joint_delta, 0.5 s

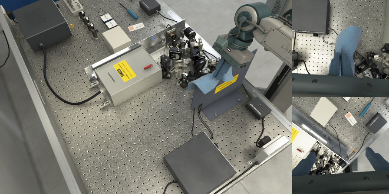R joints 113 -22 4 10 -116 25, 717 55 382, 0 0 -100, 0 -100 0, 110. L joints 28 114 137 106 -93 -95, 338 443 276, 23 26 -94, 70 -72 -3, 4. Torso joints 685. Camera 411 952 925, 18 -50 -85, -97 -24 -7

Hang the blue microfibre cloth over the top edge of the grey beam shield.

R504500492501504499500 L515430515466436523496
